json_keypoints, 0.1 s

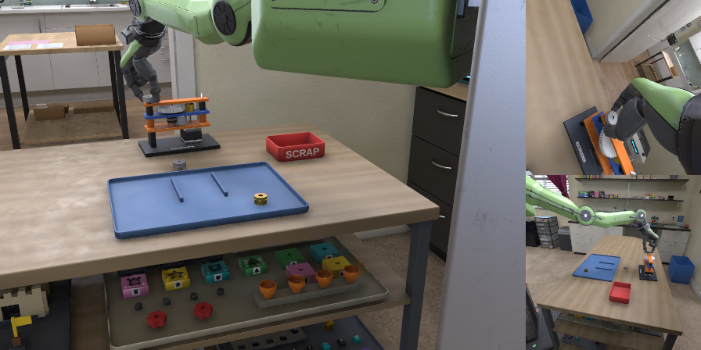R 713 -402 985, -14 -26 -96, 99 -12 -11, 18, tips 16 25 124, 16 70 126, 6 45 63, -10 42 56. Base. Camera -135 445 1245, 51 -78 -36, -84 -54 -1
{"arm": {"points": [729.7, -371.0, 1100.0, 694.5, -399.7, 987.4, 731.5, -404.3, 983.2], "thumb": [15.6, 25.0, 123.7], "index": [15.5, 70.0, 125.5], "middle": [6.1, 45.0, 63.0], "ring": [-9.9, 42.3, 56.4]}, "base": [0.0, 0.0, 0.000]}

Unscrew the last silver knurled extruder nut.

{"arm": {"points": [725.6, -405.5, 1105.7, 695.7, -392.9, 988.6, 728.7, -412.0, 984.4], "thumb": [15.6, 23.0, 124.7], "index": [15.5, 70.0, 125.6], "middle": [6.1, 43.0, 70.0], "ring": [-9.9, 40.3, 62.4]}}
